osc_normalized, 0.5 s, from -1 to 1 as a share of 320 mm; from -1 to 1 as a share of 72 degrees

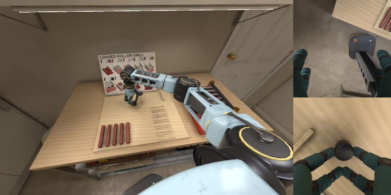R 579 -170 47, 1 0 -100, -49 87 -1, 24, tips 18 -17 131, 19 23 131, -19 5 126, -19 -5 127. L 350 340 387, 0 0 -100, 0 -100 0, 112, tips 19 66 131, 19 -66 131, -19 -66 131, -19 66 131. Base. Head -28 46. Camera 125 -37 559, 61 -33 -72, -48 -88 0

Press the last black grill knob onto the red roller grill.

[-0.245, -0.225, 0.158, 0.003, 0.000, 0.053, 0.83, 0.002, -0.004, 0.003, 0.000, 0.003, 0.002, 0.000, 0.003, 0.004, 0.000, -0.007, 0.005, 0.000, -0.001, 0.000, 0.000, 0.000, 0.000, -1.00, 0.000, 0.000, 0.000, 0.000, 0.000, 0.000, 0.000, 0.000, 0.000, 0.000, 0.000, 0.000, 0.000, 0.000, 0.000, 0.000, 0.000]
